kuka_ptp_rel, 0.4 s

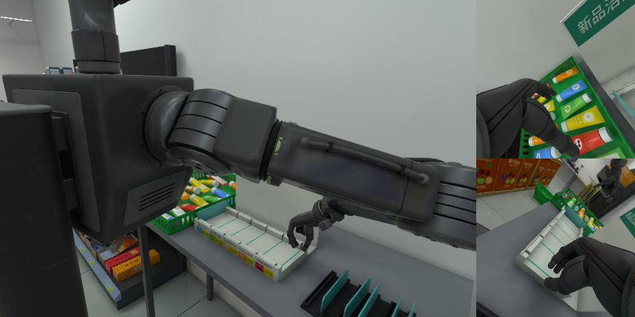R joints 53 70 -80 106 105 -44 -60, 416 -246 103, 0 1 -100, 20 98 1, 14, tips 12 26 105, 20 52 105, 5 53 106, -8 33 56, -18 33 50. L joints 75 57 -85 110 48 -67 61, 548 224 213, -2 2 -100, -100 0 2, 81, tips 13 11 103, 20 -89 104, 5 -89 105, -9 -33 56, -18 -32 50. Torso joints 828. Base. Camera -206 -424 535, 82 50 -28, 53 -85 1

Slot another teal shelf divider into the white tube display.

R: PTP_REL {A1 -5.21, A2 7.78, A3 2.92, A4 -5.63, A5 11.91, A6 -3.25, A7 -17.37}
R: GRIP(14.5)
L: PTP_REL {A1 0.00, A2 -0.05, A3 0.00, A4 -0.11, A5 0.03, A6 0.03, A7 -0.05}
